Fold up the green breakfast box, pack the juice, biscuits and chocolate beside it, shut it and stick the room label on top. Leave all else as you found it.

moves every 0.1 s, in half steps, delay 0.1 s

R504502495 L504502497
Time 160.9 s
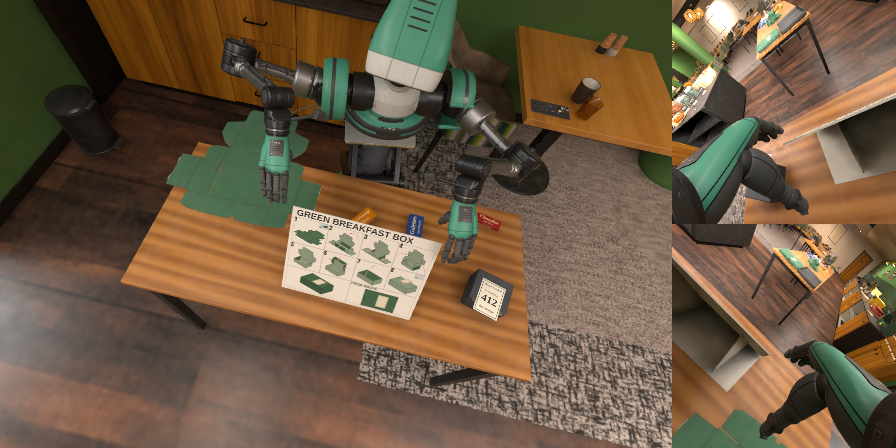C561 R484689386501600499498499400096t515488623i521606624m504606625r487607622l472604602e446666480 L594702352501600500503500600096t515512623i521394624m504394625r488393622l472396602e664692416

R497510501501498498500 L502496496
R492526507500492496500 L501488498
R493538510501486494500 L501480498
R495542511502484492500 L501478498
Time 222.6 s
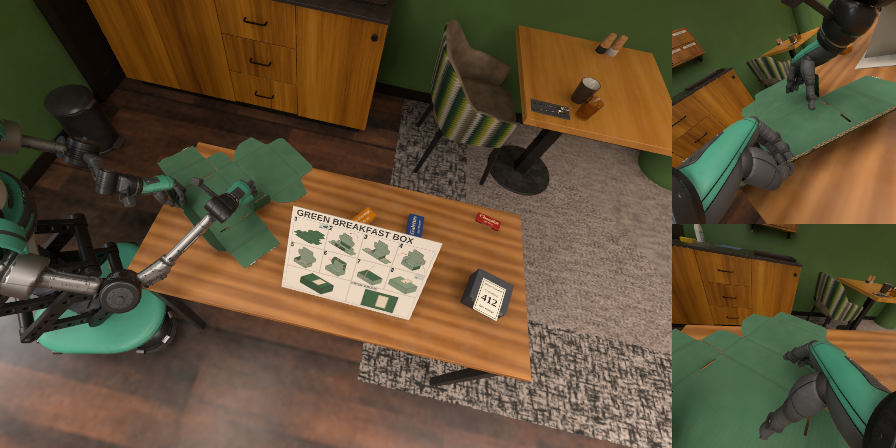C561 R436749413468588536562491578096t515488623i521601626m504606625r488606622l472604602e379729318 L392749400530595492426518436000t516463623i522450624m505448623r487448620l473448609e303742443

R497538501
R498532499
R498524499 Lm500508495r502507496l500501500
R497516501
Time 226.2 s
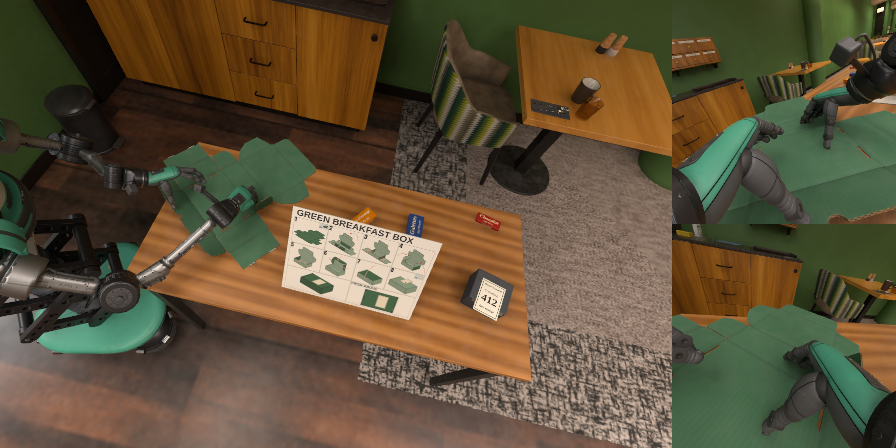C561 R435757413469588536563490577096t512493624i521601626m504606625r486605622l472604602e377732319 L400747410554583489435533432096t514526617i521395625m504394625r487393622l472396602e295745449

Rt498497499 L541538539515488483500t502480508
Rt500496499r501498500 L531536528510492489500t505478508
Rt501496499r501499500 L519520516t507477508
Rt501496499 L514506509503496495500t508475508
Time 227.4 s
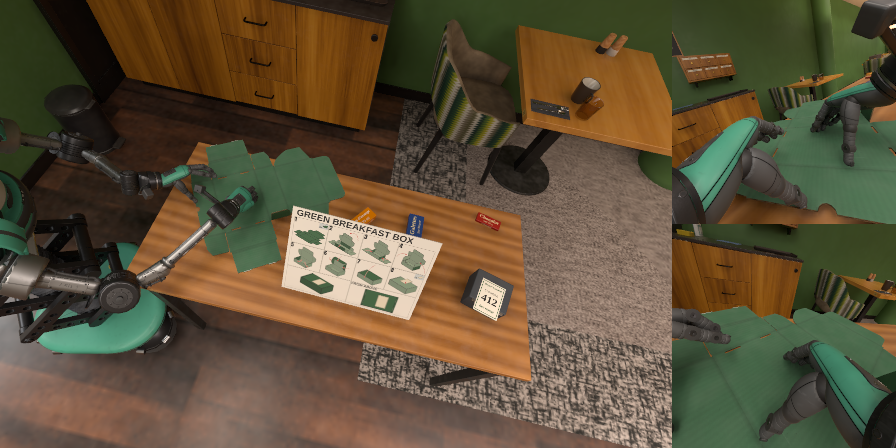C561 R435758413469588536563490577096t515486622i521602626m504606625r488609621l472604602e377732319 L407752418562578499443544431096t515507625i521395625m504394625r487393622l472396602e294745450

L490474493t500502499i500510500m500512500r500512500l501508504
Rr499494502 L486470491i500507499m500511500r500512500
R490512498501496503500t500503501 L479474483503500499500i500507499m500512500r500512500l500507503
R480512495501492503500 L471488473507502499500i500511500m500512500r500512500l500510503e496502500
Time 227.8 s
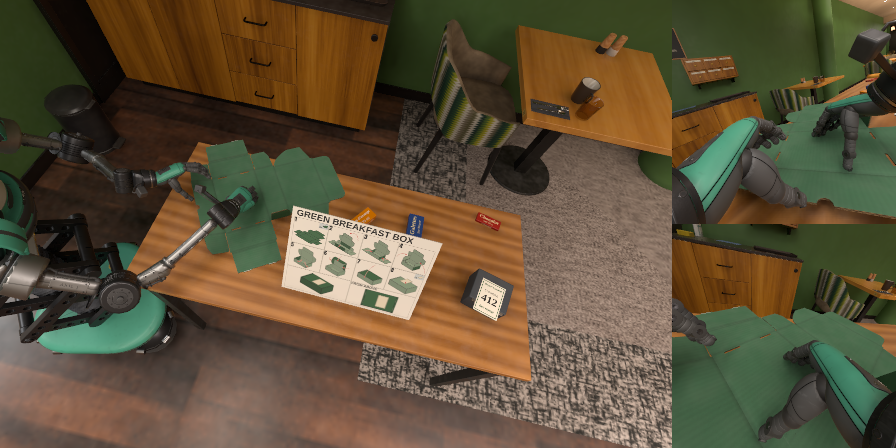C561 R435758413469588536562490578096t515485622i521602625m504606625r488608621l472604602e377732319 L405746416563578500444545431083t515507624i521409626m504409625r487409622l473405607e294745450

R473514492499490502500t499503501r499494502 L465498466512502497500i500511500m500511500r500506500l500511502e494504499
R471514491499490502500 L463500462512502497500i500505500m500505500r500505500l500506500e493506497
R472514489499490502500r499494502 L463502462512504499500t499499501i501500500m499500500r500504500l500504500
R472514489499488502500 L464502463512504499500t500487502i500503500m500501500l500503500
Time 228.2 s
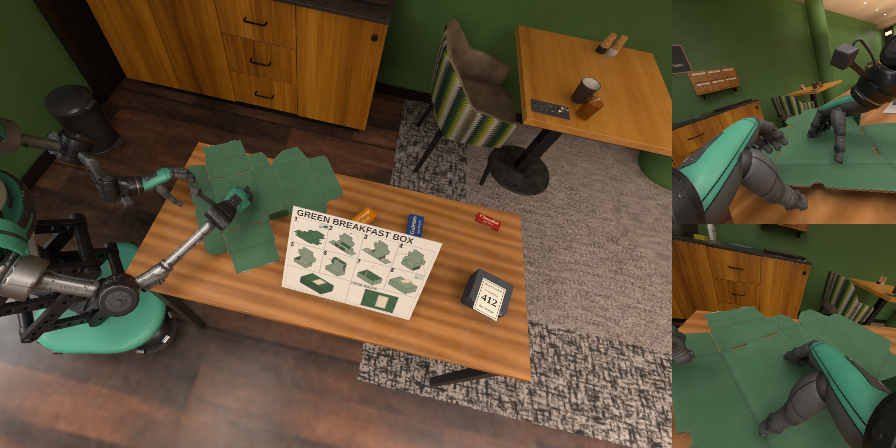C561 R431757412467588534558490581096t516490623i521602625m504606625r487607622l472604602e376733317 L398745410564576504444551435073t516508624i521419626m504420625r487418622l473416609e293746449

R472514489499488502500r499494501 L464502463512504497500t500495501i500502500
R470514488499488502500t498497499 L464500463512504497500t500493500i500503500
R470514488499488502500r500495501 L464500463512502497500t500493499i500501500e499506493
R470514488498488504500t497496498 L464500463512504499500t500492499e499504493
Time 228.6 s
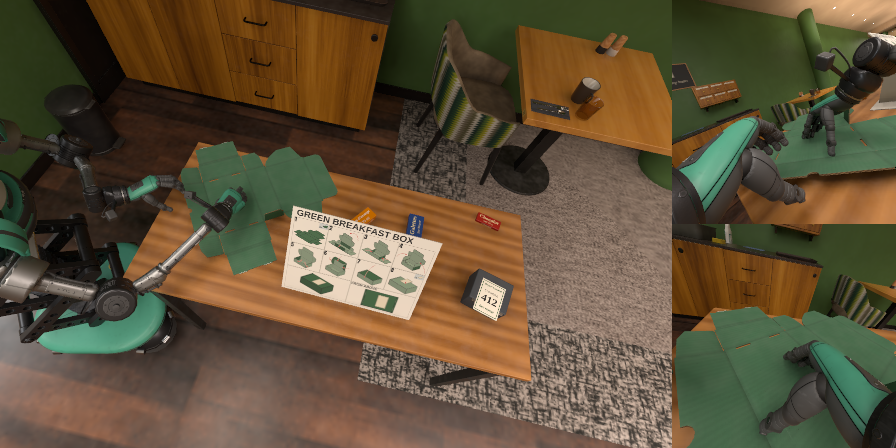C561 R426757410465588531550490586096t516491624i521602625m504606625r487605622l472604602e375734314 L389745401566574510443559442063t515499625i521421626m504421625r487421622l473419609e291748448

R472514489498488504500 L464502463512504499500t500491499e498506490
R472514489499488502500t497495498r500497501 L464502463511504496500t500494500e499506488
R469516490499488502500 L464502463512504497500t500487499i500507499m500504499e499506488
R472516489499488502500t498497499 L464500463512502499500t500497500i500500499m500501500e500506487
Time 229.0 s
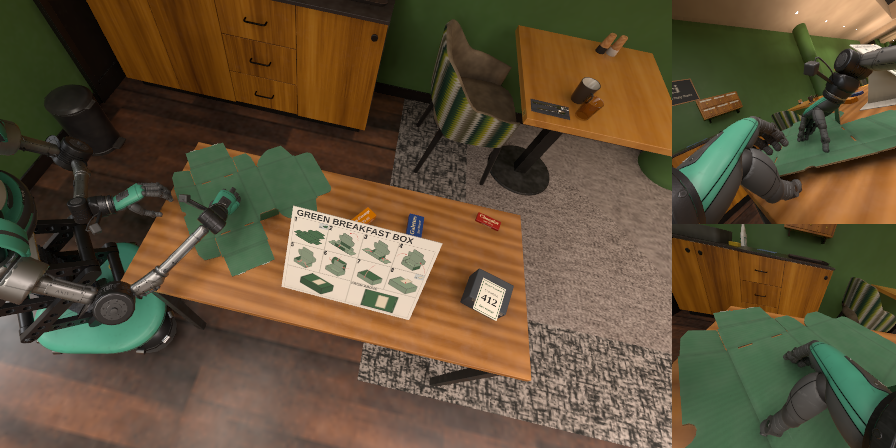C561 R421757407462588528543490590096t516490623i521602625m504606625r488604622l472604602e374735312 L381745393568571515443565449052t515489624i521422626m504421625r487421622l473419609e291749446

R472514489499488502500r499499501 L464500463512502499500t500496500i500501500e501506485
R470514488498488504500t498499499r499499500 L464502463512504497500t500501500i500496500m500498500e502508486
R476514491t498500500r499499500 L474502472510504498500e501506489
R487514496499496502500t498500500r499499500 L488500488i500498500m500499500
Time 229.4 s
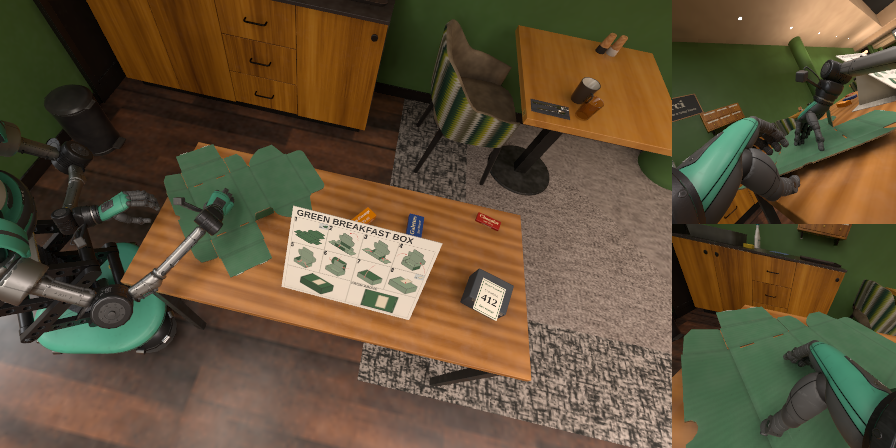C561 R415757405460588525536490593096t515491623i521602625m504606625r488606622l472604602e373735310 L373746386570568520443570457047t515484624i521423625m504422625r487421622l473419609e291750443

Rt499501500
hold
hold
Rr499498501
hold
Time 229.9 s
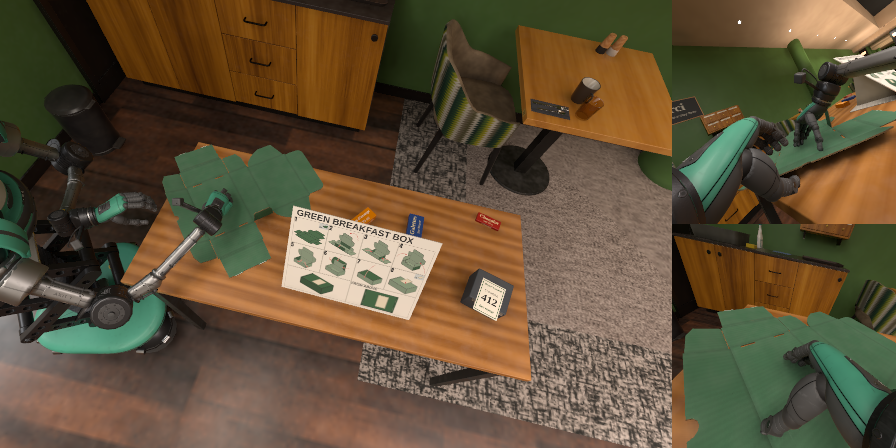C561 R415757405459588525535490593096t516492623i521602625m504606625r488607621l472604602e373735309 L372745385570568520443571458048t515484624i521421625m504421625r487421622l473419609e291751442

L503502504
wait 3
R496514498 L502500501
hold
hold
Rr499498501
hold
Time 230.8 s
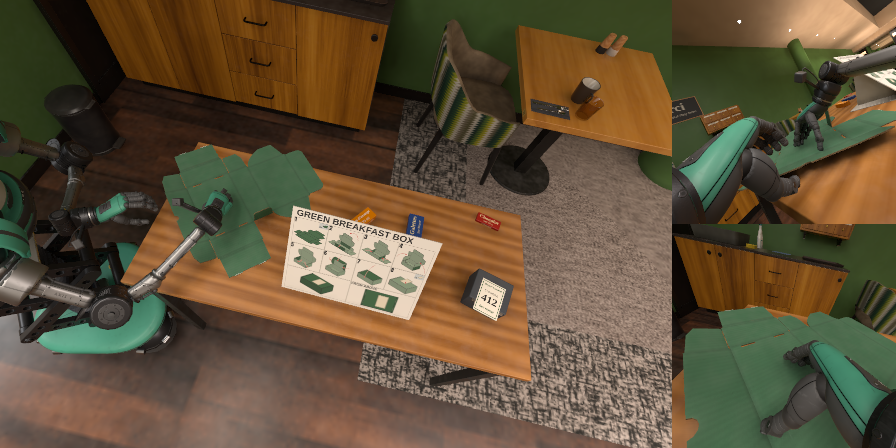C561 R415757405459588525535490593096t516492623i521602625m504606625r488607622l472604602e373735309 L372745385570568520443571458048t515484624i521421625m504421625r487421622l473419609e291750442

Rt498500500
hold
hold
hold
hold
hold
Rt497500500
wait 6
Rr498498500
hold
R497508501 L505502504
R502486501499502502500 L513508515500502500500
R513468504500508500500 L518512526500506500500
R536466513500518500500t500497500r501500500 L520512532500508500500
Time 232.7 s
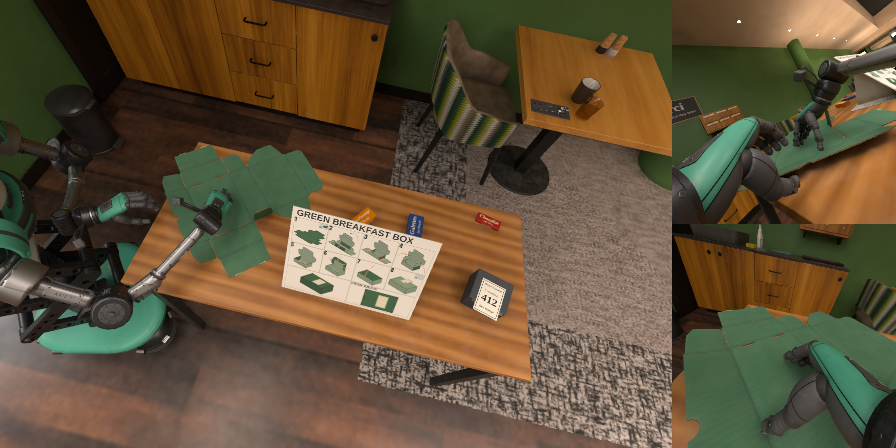C561 R415757405459588524536491593096t514492623i521603625m504606625r486606621l472604602e373735309 L373746386570568520443571458048t515484624i521421625m504421625r487421622l473419609e290750443

R551480518500526500500t502496500r501501500 L520512532500508500500
R558492519500530500500 L521512530500508500500e492484536
R560500518501532498500r501501500 L520514527500506500500e493484532
R560504518501532498500 L518514526500506500500
